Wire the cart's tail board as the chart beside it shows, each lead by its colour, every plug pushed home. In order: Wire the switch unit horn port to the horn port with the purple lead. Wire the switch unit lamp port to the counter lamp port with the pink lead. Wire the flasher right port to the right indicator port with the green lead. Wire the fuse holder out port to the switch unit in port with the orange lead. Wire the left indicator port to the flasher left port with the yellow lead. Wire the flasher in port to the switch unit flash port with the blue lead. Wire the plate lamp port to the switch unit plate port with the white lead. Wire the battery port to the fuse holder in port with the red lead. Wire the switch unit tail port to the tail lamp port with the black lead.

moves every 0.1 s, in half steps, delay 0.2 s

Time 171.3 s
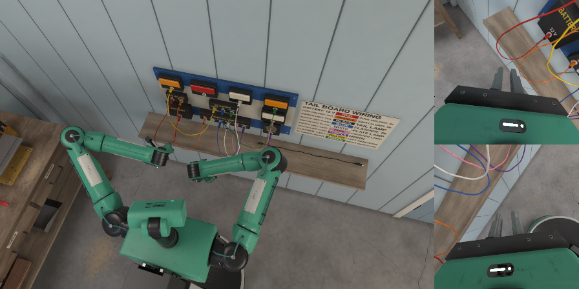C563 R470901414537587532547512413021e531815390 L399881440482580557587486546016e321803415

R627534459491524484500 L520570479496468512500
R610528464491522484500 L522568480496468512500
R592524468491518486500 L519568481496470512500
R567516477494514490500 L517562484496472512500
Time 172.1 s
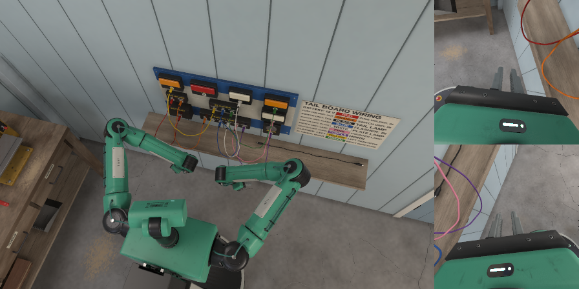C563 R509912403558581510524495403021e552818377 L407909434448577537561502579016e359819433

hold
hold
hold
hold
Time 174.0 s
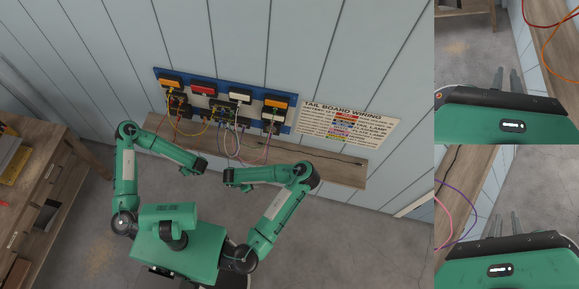C563 R519912400559580510523495403021e564818374 L417912430445576534557504582016e373822431

B500439499
B500436499
B501431500
B501430500
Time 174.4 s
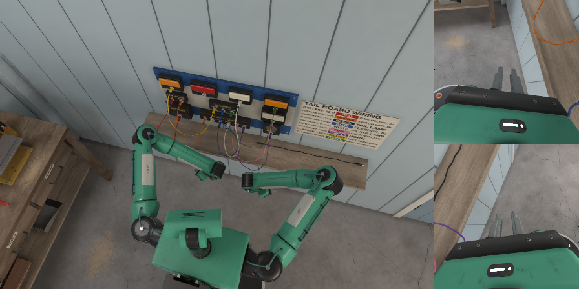C563 R543912393559580510523495403021e586818367 L442912423445576534557504582016e395822424

B500428499
R501500498 B500429499
B500430499
B500431500
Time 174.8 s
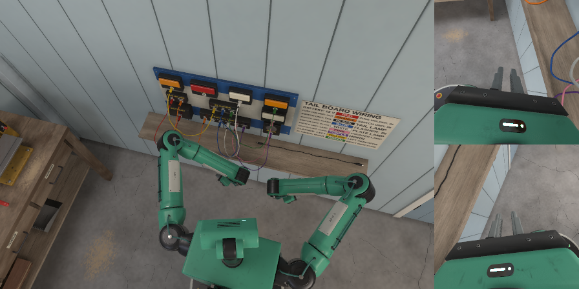C563 R573912385559580510523495403021e616818359 L471912415445576534557504582016e425822416

B500435500
B500438500
B500442499
B500447499
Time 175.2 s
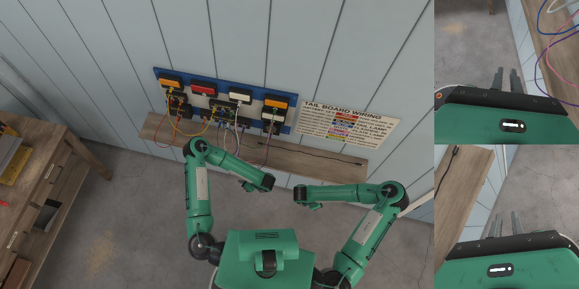C563 R602912376559580510523495403021e644818350 L500912407445576534557504582016e454822408

B500454500
B500462500
B501469500
B501477500
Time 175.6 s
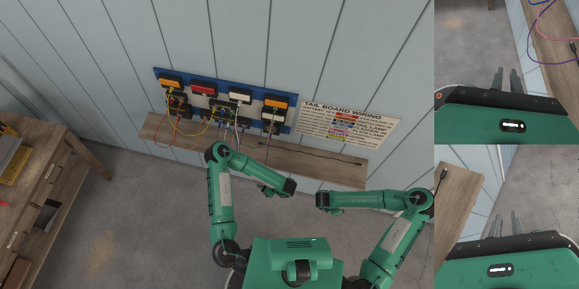C563 R624912370558581510523495403021e666818344 L523912400445576534557504582016e476822402

B500485500
hold
hold
hold
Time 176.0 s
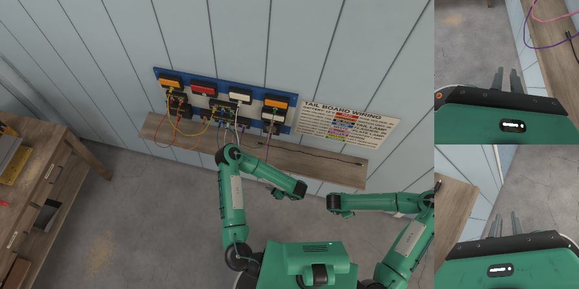C563 R634912367558581510523495403021e676818341 L533912398445576534557504582016e486822399

hold
hold
hold
hold
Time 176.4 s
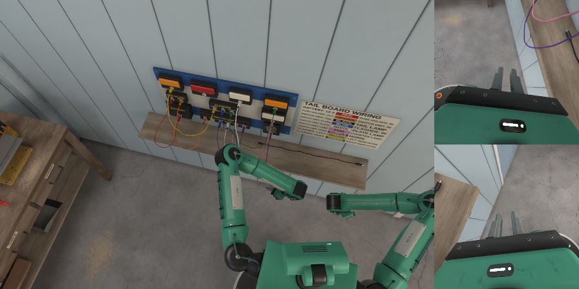C563 R633912367559580510523495403021e677818341 L532912397445576534557504582016e486822399

hold
R506500514501502498500 L504500514500498500500
R515504535502504496500 L509504530502494501500
R528508563502506496500 L516508554504492502500
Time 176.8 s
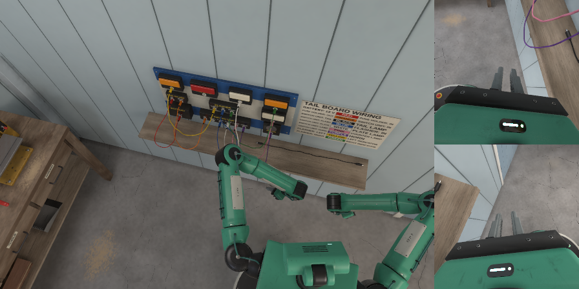C563 R634912367559580510522495403021e677818341 L532912398445576534557504582016e486822399

R536510585503508495500 L523510576504488502500
R545512606504512493500 L528512595504486502500
R549514620505514491500 L533514607505484503500
R553514626506514489500 L535514612507484504500
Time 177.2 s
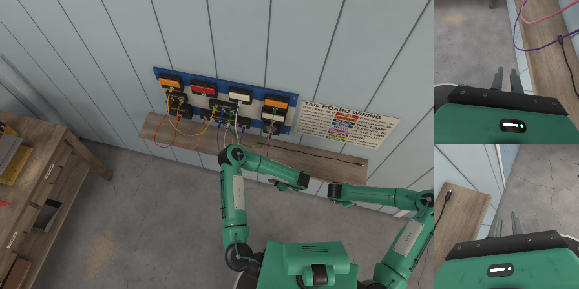C563 R640914382562578507517496402021e675820342 L536914411442575531550504586016e489824399

R553514626506512489500 L534514609507484504500
R548512614505510491500 L530512600506486501500
R539510596504508493500 L527510585504488500500
R527506572505506496500 L520506563504492500500
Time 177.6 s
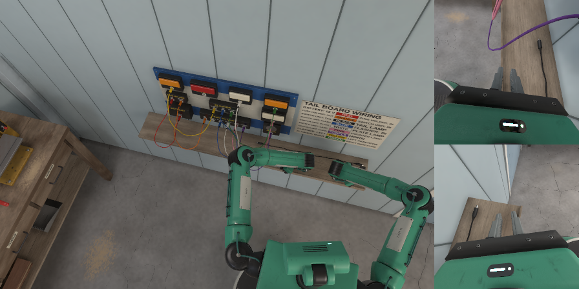C563 R651918410568573502506498400021e667826349 L543918435436572526539502592016e499830400

R518504546505504496500 L513504539504494502500
R509500521 L504500518
R502498505
hold
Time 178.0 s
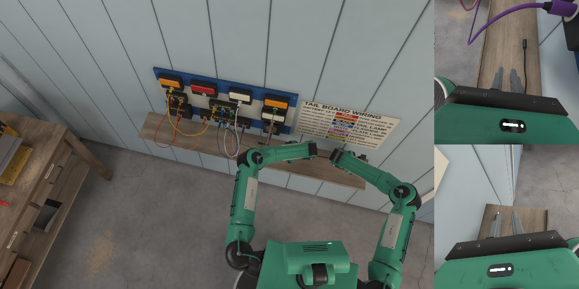C563 R657920424571571500501500400021e659832354 L546920448433571523533501595016e509836399

hold
R501504510 L500498500
R504510522500502500500
R504514531
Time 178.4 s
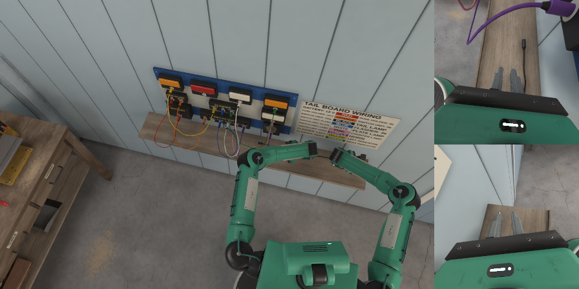C563 R657920424571571501502500400021e659833354 L546920448433571523533500594016e509836399

R504514534
R502518522
R501518507
R500518500
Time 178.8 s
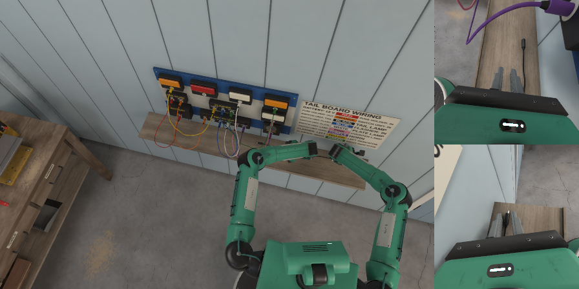C563 R658924431571571500500500400021e654838357 L546920448433571523533500594016e509836399

R501514498
R499506497 L499498497
hold
R499500497500500500479
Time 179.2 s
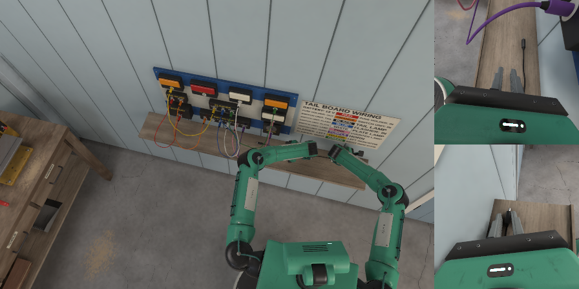C563 R658927432571571500501500400021e652841357 L546920448433571523533500594016e509836399

hold
hold
hold
hold
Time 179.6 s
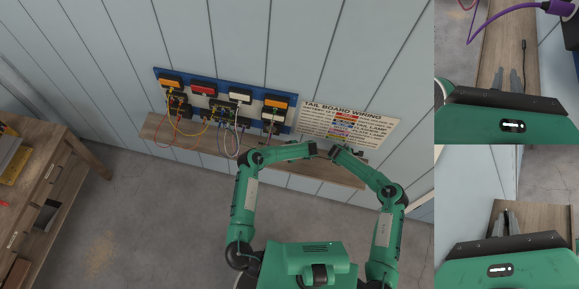C563 R658927431571570500500500400010e651841358 L546920448433571523533500594016e509836399

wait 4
R498498499500500500514
R498498499500500500505
hold
hold
R499498497
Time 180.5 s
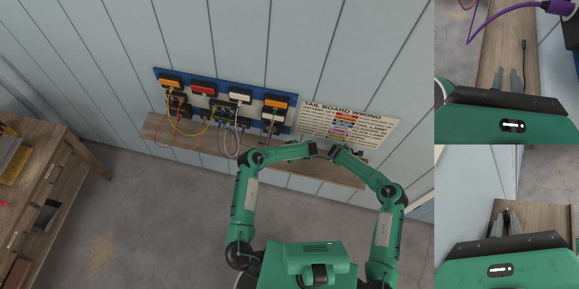C563 R657927432571570500500499400016e651841358 L546920448433571523533500594016e509836399

R495498497
R489498499500500500484
R489498499
hold
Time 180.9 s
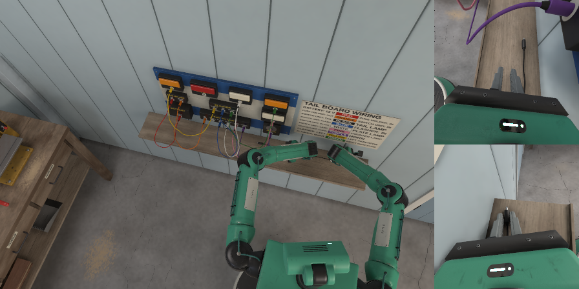C563 R657927431571570500500499400011e651841358 L546920448433571523533500594016e509836399

R499498497
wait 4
R500498496
hold
hold
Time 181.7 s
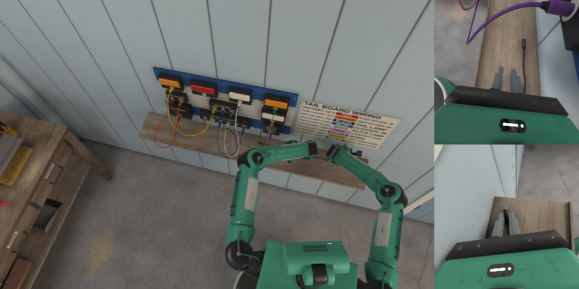C563 R656927432571570500501499400011e651841358 L546920448433571523533500594016e509836399

hold
R504486493
R510474485
R523468469
R535474455
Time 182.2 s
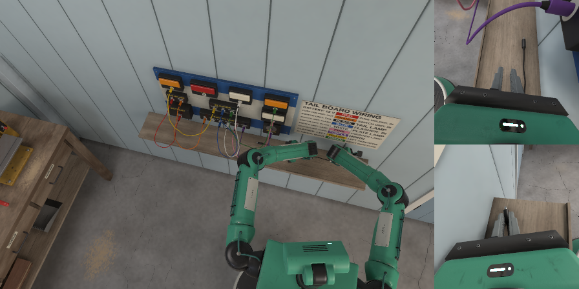C563 R656926431571570500501499400011e651840358 L546920448433571523533500594016e509836399

R548482449e564488466
R556488446e566498463
R562492452
R566494458
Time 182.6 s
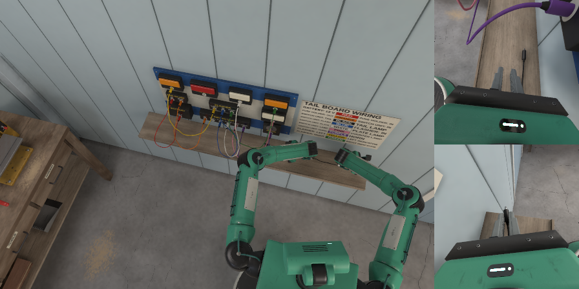C563 R665921422571570500501500400011e663834352 L546919448433571523533500594016e509836399

R566496463
R562498470
R551498477
R534498484e520510484
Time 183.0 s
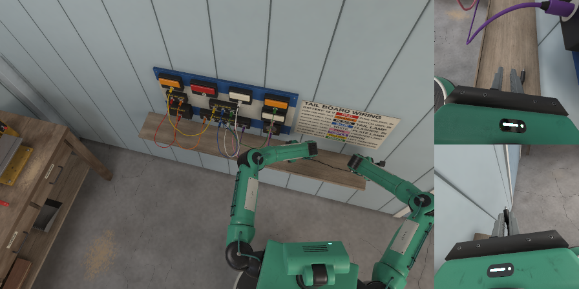C563 R679921413571570500501499400011e675832344 L546919448433571523533500594016e509836399

R515496492e512514491
Re504512497
R498498499
hold
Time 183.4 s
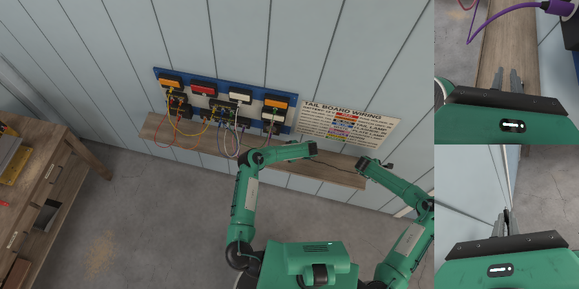C563 R685921411571571500501499400011e681832339 L546920448433571523533500594016e509836399

hold
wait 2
R498496499
hold
R498496499
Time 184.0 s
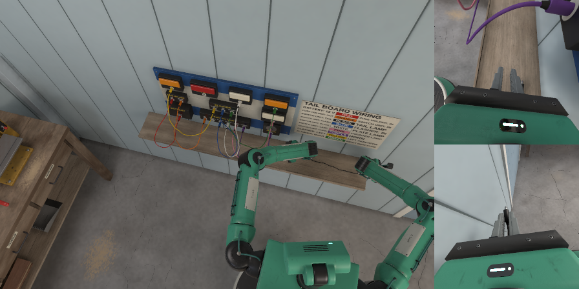C563 R685921411571570500500499400011e681833339 L546920448433571523533500594016e510836399

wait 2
L508500506500502500500
L519504515
L532508522501504498500
L537510524501506498500
